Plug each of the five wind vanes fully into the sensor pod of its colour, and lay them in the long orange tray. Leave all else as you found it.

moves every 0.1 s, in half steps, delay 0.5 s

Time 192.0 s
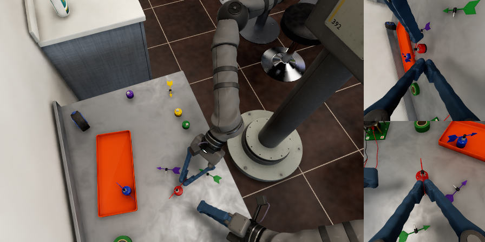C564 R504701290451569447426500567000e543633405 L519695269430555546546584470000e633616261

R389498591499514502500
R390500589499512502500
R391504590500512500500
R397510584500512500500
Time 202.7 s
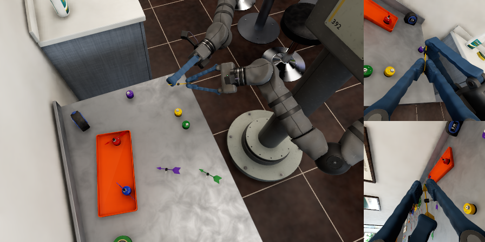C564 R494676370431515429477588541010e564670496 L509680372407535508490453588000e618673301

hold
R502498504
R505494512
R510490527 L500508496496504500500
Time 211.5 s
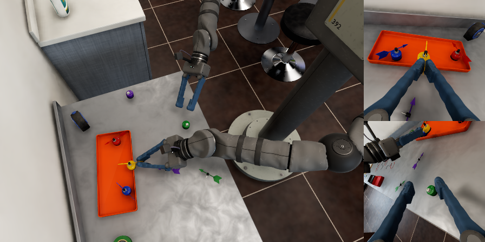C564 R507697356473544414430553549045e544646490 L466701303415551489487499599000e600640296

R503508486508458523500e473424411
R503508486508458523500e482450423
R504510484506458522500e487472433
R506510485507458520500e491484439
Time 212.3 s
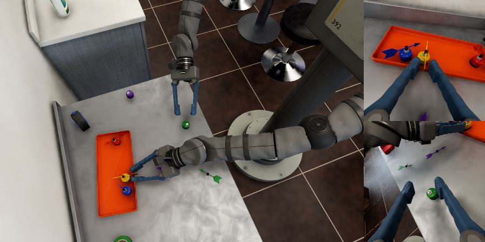C564 R508699351503546411405529511045e530614467 L462710297415550482479499598019e594646311

R505514487506458522500e499516453 L501500489
R504518489506460522500e501520454 L505500480
R504524493505466519500e501524462 L506498473
R503528495503474515500 L507498472
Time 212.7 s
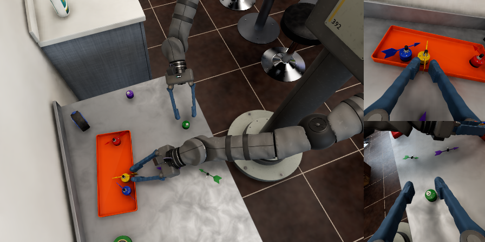C564 R509700348518550415402517489045e529613458 L462710297416550482478499598019e594646311

R501524498 L505498471
L506500469
L506498469
L506498469
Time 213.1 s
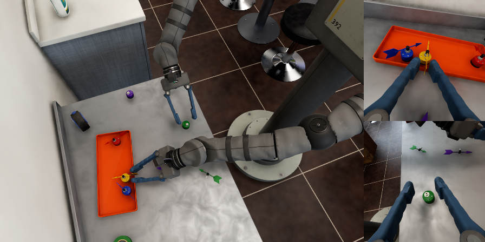C564 R510703346531555423406506466045e528616450 L462710295416550482478499598019e595646311

L505498471
L507496472
L508478482
L512456491500502500500
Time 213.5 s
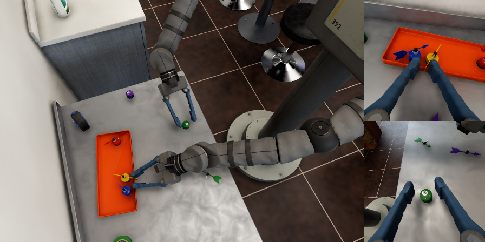C564 R510706345536559427410500456045e529619446 L463710290416550482478499598019e595645308

L529436505498512499500
L556432516499524497507
L586448526499534497500
L611472536500540496500
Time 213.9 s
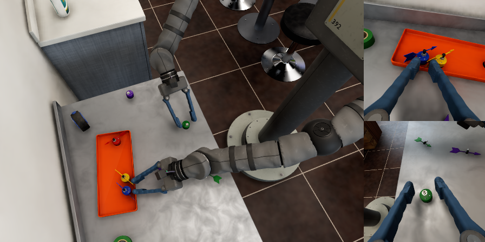C564 R510706345536559427410500456045e529619445 L464710286415550482478499598019e596644306

L626496542500544496500
L629508544501546494500e593458406
L631520545499546493500e583454423
L629522544499546493500
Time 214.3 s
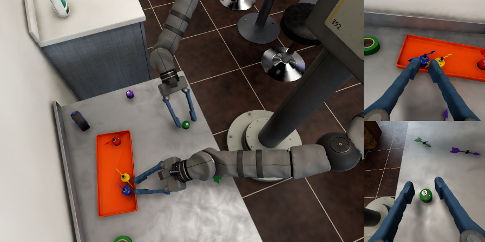C564 R510706345536559427410500456045e529619446 L468701285415550486483500599019e602639292

L628526543501544494500
L624526541501544494500
L614530538501540494500
L600532531501536494500
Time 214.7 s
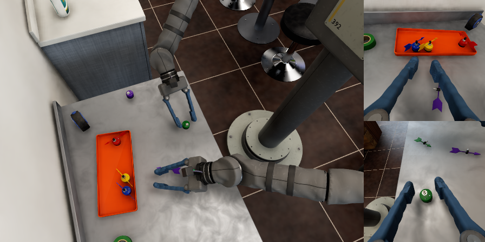C564 R510706345536559427410500456045e529619446 L487698291415552504506501600026e618632273

L574538524500528496500
L548542516500520496500
L526534510
L511520504501506498500
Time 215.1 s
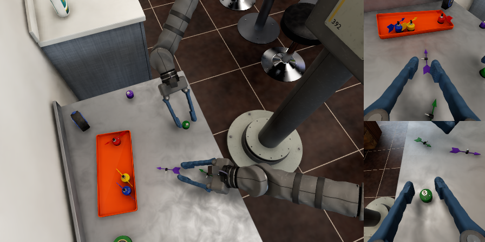C564 R510706345536559427410500456045e529619446 L507701298420555524529501596026e629624263

hold
hold
hold
hold
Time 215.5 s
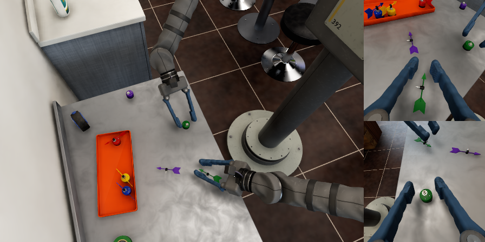C564 R510706345536559427410500456045e529619445 L520707302426556537545501589026e633619261

R501518503500498500500e502520501
R501536505e502538504
R501546505e505548503
R500540504e505542503
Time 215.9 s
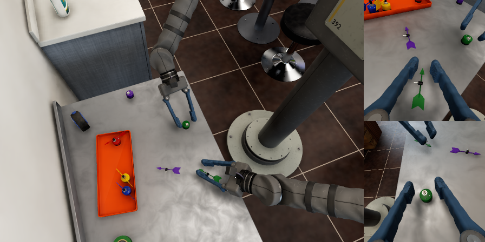C564 R510706345536559427410500456045e529619445 L522709303427557539547500588026e632620261

R501526503e503528502
R499514502
hold
R500502500500500500460
R500500500502500501460
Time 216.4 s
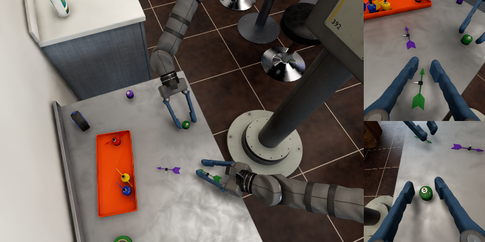C564 R510711346537559428411500455045e529624446 L522709303427557539547500588026e632620261

R500500500500500500460
R500500500500500500460
R500500500
hold
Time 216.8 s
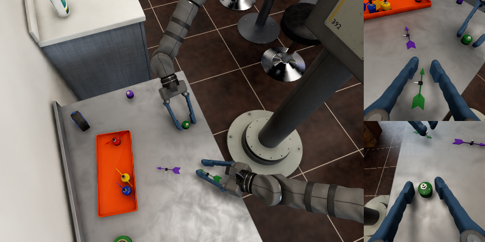C564 R510714346537559428411500455045e530627446 L522709303427557539547500588026e632620261

R500498500500502500500
R498494499500508500500
R498488499500516500500
R497486498500528500500
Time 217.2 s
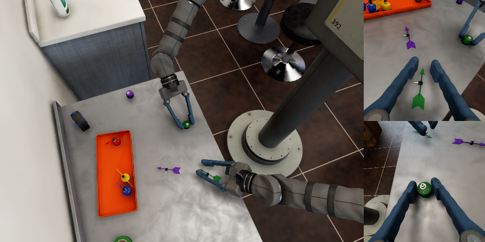C564 R510714346537559428411500455029e530627446 L522709303427557539547500588026e632620261

R497488498500538500500
R496492500500546500500
R496494500500548500500
R496494500500550500500
R496494500500550500500
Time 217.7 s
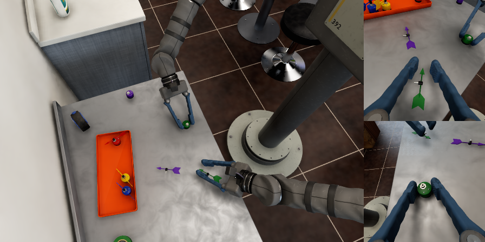C564 R510713346534559427409500458029e529626448 L522709303427557539547500588026e632620261

R496494500500550500500
R496496500499548502500
R496496500499548502500
R496498500500548500500
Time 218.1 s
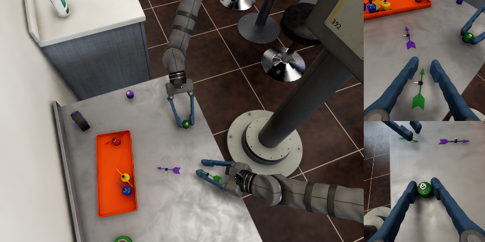C564 R509712346516559421402500480029e529623457 L522709303427557539547500588026e632620261

R496498500500550500500e505530507
R498498499500550500500 L500502500
R500500500500550500500 L500514500
R498500499501550503500 L501528498
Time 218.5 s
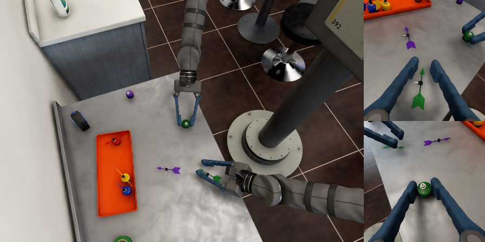C564 R508711345493559419400500508029e530622463 L522709303427557539547500588026e632620261

R498500499501550503500 L501534498
R498502499501550503500 L501530498500502500483
R499502502500550500500 L500518500
R499502502500550500500
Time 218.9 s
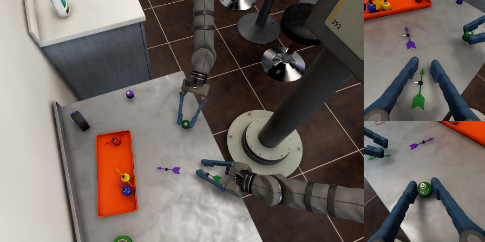C564 R508711345472559424406500535029e530626464 L522709303427557539547500588026e632620261

R498502503499550502500
R498504503501550503500 L500504500
R498504503501550503500
R498504503502550501500 L500504500500500500497
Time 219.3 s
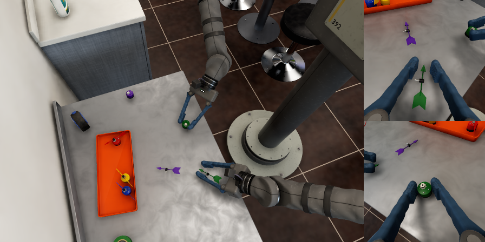C564 R508711345452559435420500560029e531633461 L522714303428557539547500588026e632624262

R498504503500550500500
R498504503500550500500
R498506503502550501500
R500506504502548501500 L500502500
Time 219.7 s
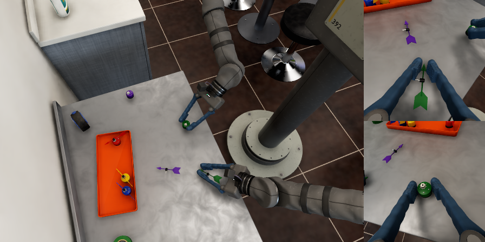C564 R507711345436559451440500580029e533641453 L522714303428557539548500588011e631624262

R500510504502536501500e527534444 L500488500500498500500
R501512503501524503515 L499474502503496499500
R499512502 L497460505513488501500
R500506500499506502500 L495454509525480500500
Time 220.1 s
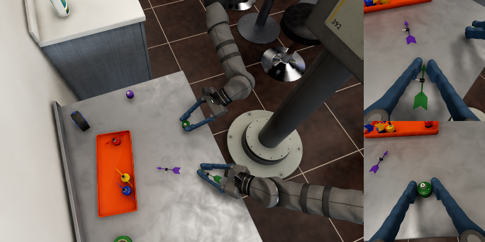C564 R507712346425559471464501593029e536650443 L522714303428557540548500588010e632624262

L492456514534474501500
L489456519538472501500
L487460523538472501500
L487462523537470503500
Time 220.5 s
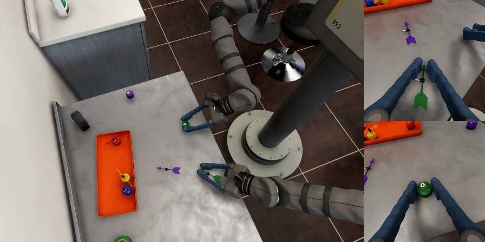C564 R507713347420559489486500599029e541656433 L522713303427557539547500588010e632624262

L486464524537470503500
R501498498 L486466524537470503500
R503480499 L485464522538468501500e551622531
R507458499498498499500 L486466524538468501500
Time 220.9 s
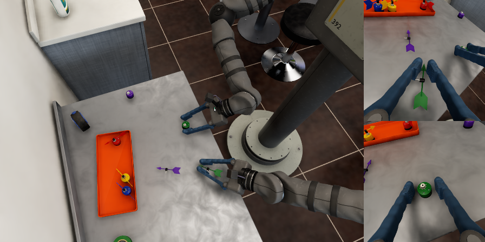C564 R507714347419558491489500599044e541657432 L521706305422550538536485592010e638627259

R510438499493492496500 L487466523537468503500
R514428499487482495478 L485466522537468503500
R519426495481474494500 L484466523537468503500
R527426493476470493500 L484466523537468503500
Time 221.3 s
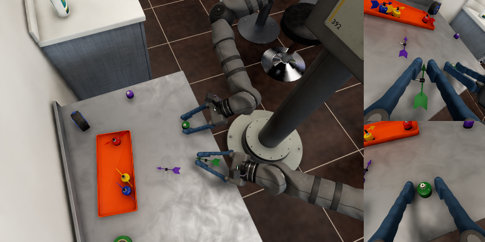C564 R507714347419558491488500599044e541657432 L518700309416542535521466592010e646642260

R534430489474468492500 L483468525537468503500
R539432488474466492500 L483468525537468503500
R544434488474466492500e483456571 L485468526537468503500
R546434487474466492500e486458568 L485468526537468503500
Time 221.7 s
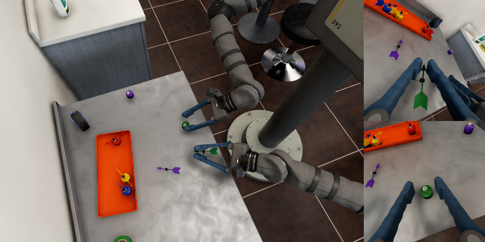C564 R509706346421559485484503599044e539654436 L516694314411535528505447584010e652661267

R548436488474466492500e491460568 L485468526538468501500
R548438488474468492500 L485468526538468501500
R544442488476470493500 L485470526538468501500
R538450490480474495500 L488472525536470502500
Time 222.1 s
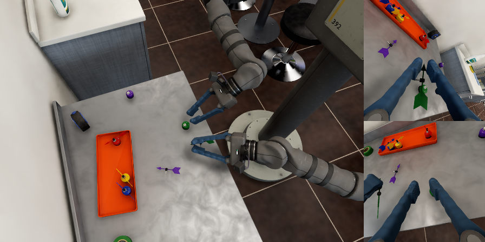C564 R513694345428559464468518593022e535647448 L513689318406529519492430571010e653676279

R525466493486482497500 L490480517526478503500e484540597
L495488509513486501500e490522561
hold
hold
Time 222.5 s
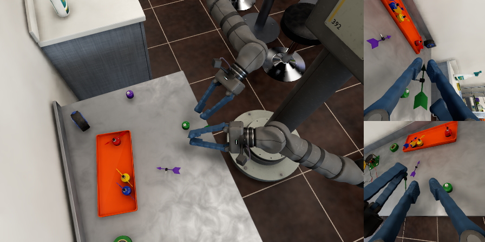C564 R521683343439555443453532582022e533641459 L511684322404526508482416551010e651688295

R500500500
hold
R496504495499500497500
R487512486499498495500
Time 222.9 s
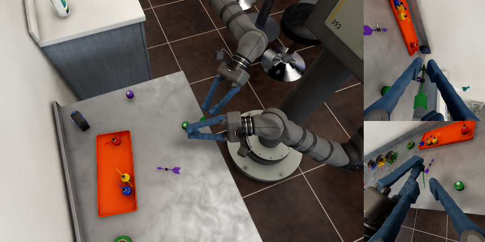C564 R526677342447551432445540573022e533638465 L509680325403524499477409534010e648695310

R481518477499498493500
R476520473499498493500
R480520475499500495500
R482516478
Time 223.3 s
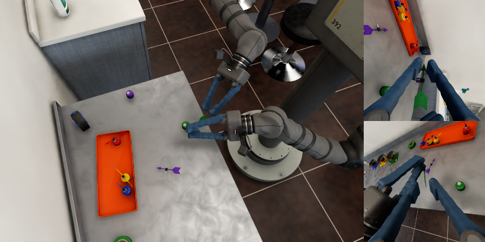C564 R526677342448550431444541572022e533638465 L509680325403524498476409534010e648696311

R488512484
hold
hold
hold
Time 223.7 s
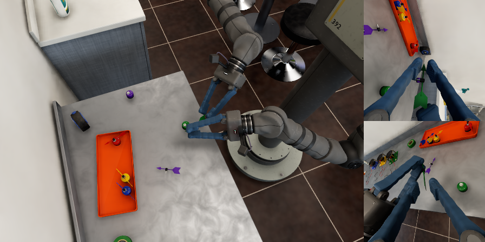C564 R524679339450552431445543572022e533638464 L509680325403524498476409534010e648696312

R500500500500500500478
hold
hold
hold
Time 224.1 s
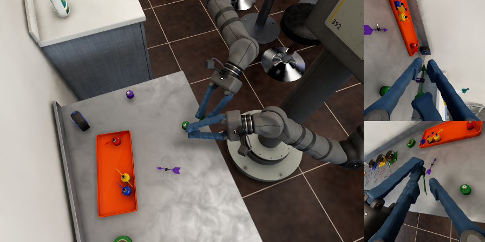C564 R521681336450552431446544572022e533639462 L509680325403524498476409534010e648696312

hold
hold
L500500500500500500520
hold
hold
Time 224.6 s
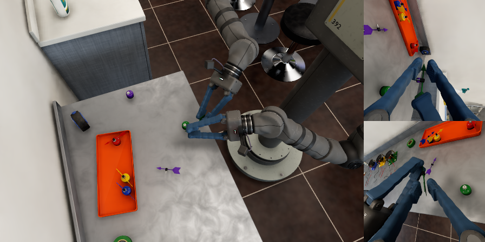C564 R521681336450552431446544572001e533639462 L509680325403524498476409534010e648696311

hold
hold
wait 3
L504498500
L512494495
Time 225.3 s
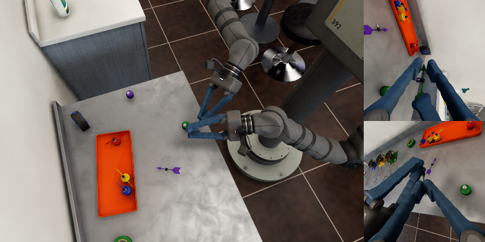C564 R521681336450552431446544572000e533639462 L509680325403524498476409534012e648696311

R497504505501492503500 L525490489
R490512513503480506500 L539484481
R482520520505468512500 L539484481
R479524525505460515500 L528488488
R478526527504458516500
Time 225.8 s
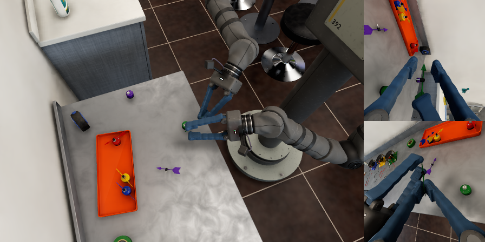C564 R521681336450552431446544572000e533639462 L509680326403524498476409534030e648696311

R478526527504456516500
R478526527506456517500
R477526528506456517500
R477526528506456517500 L507504504501500498500
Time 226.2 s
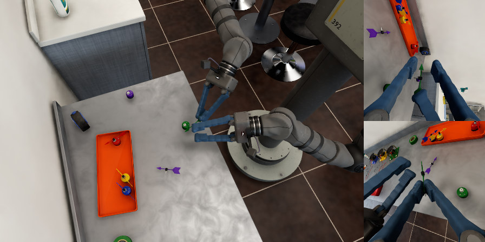C564 R520683338456551426436540566000e533637466 L515677323403524498476409534030e652696309

R477526528506456517500 L521510512499498493500
R477526528506456517500 L522526531496494486500
R479526529506458517500 L510548559493492475500
R479526529506458517500 L492566583492490470470
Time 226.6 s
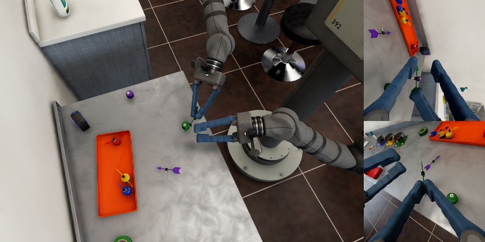C564 R516688342470550419418531549000e533632474 L516677323403524498476409534030e653696308

R479528529507458516500 L482576593492488466500e444516618
R477530528507456516500 L480576592491488467500
R480530528507456516500 L481570586492488470500
R481532526506456517500 L484560576493490473500
